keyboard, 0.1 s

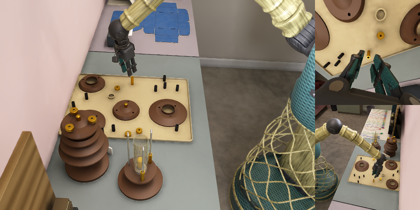R -96 847 1136, 15 98 15, -71 0 70, 28. Base. Camera 1765, 3 69 73, 100 -5 0

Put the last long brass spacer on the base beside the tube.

> f8 w2
